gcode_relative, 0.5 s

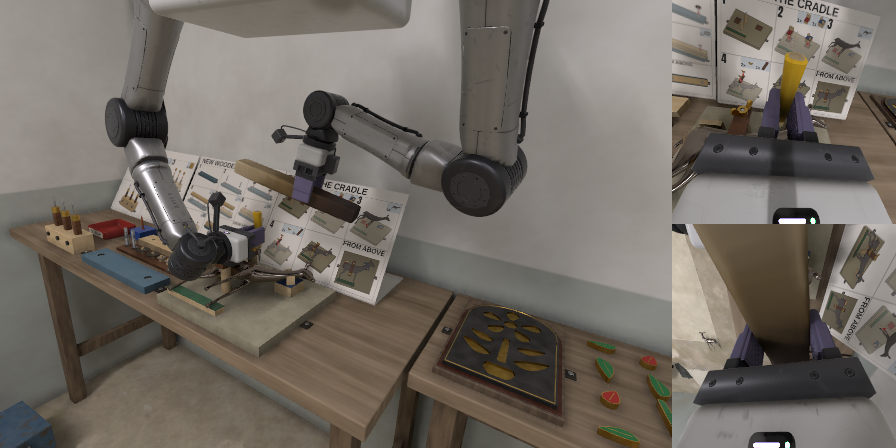R 207 94 293, -6 20 -98, 97 26 0, 53. L 171 212 177, 100 -1 -1, -1 -100 0, 13. Base. Camera -399 -341 467, 82 48 -31, 52 -85 6

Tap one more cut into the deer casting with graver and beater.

T1 G91 G1 X-1.4 Y-5.8 Z-0.1 A-0.4 B-0.2 C-4.3 S47.4
T2 G91 G1 X-1.6 Y-4.1 Z5.5 A-7.3 B3.6 C0.3 S0.1
